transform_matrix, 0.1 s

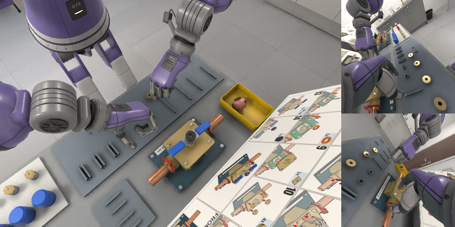R 462 -90 133, 40 1 -92, 2 100 2, 31, tips 15 15 124, 15 79 125, 6 44 75, -10 40 66. L 377 51 104, 1 0 -100, -16 99 0, 32, tips 15 -14 124, 15 -79 125, 6 -44 74, -10 -40 66. Base. Camera 655 -160 605, -37 30 -88, 66 75 -2
right matrix: -0.918 0.021 0.395 0.462 0.026 1.000 0.006 -0.090 -0.395 0.016 -0.919 0.133; gripper: 0.031; thumb: 0.015 0.015 0.124; index: 0.015 0.079 0.125; middle: 0.006 0.044 0.075; ring: -0.010 0.040 0.066
left matrix: -0.987 -0.160 0.006 0.377 -0.160 0.987 0.004 0.051 -0.007 0.003 -1.000 0.104; gripper: 0.032; thumb: 0.015 -0.014 0.124; index: 0.015 -0.079 0.125; middle: 0.006 -0.044 0.074; ring: -0.010 -0.040 0.066
base: 0.000 0.000 0.000

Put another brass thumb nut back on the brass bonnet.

right matrix: -0.916 -0.021 0.401 0.437 -0.017 1.000 0.013 -0.098 -0.401 0.005 -0.916 0.121; gripper: 0.032; middle: 0.006 0.043 0.074; ring: -0.010 0.040 0.067
left matrix: -0.980 -0.198 -0.002 0.346 -0.198 0.980 0.004 0.047 0.001 0.005 -1.000 0.091; thumb: 0.015 -0.015 0.124; middle: 0.006 -0.044 0.075
